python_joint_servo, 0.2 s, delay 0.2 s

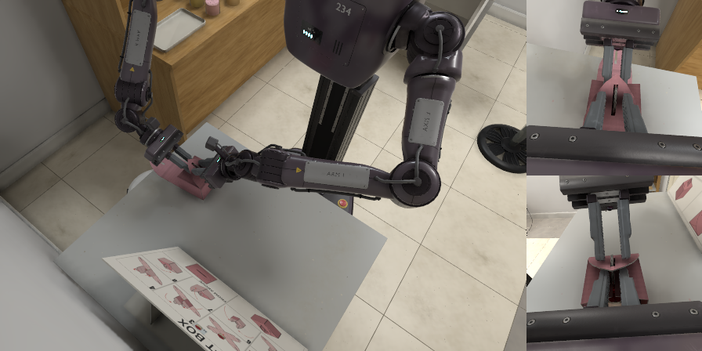R joints 82 46 -129 76 -1 61 -130, 485 -137 80, -19 89 -42, 98 20 0, 13. L joints 60 30 -86 95 -32 -5 -121, 479 -107 100, 16 -75 -64, -98 -21 0, 22. Torso joints 766. Base. Camera 801 341 938, -43 -31 -85, -65 76 6
right.servo_j([1.433, 0.799, -2.257, 1.322, -0.011, 1.057, -2.272])
right.gripper.move(0.013)
left.servo_j([1.045, 0.527, -1.498, 1.657, -0.562, -0.093, -2.109])
left.gripper.move(0.022)
torso.move(0.766)
base.move(0.000, 0.000, 0.000)

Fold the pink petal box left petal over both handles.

right.servo_j([1.446, 0.808, -2.267, 1.315, -0.019, 1.076, -2.273])
right.gripper.move(0.053)
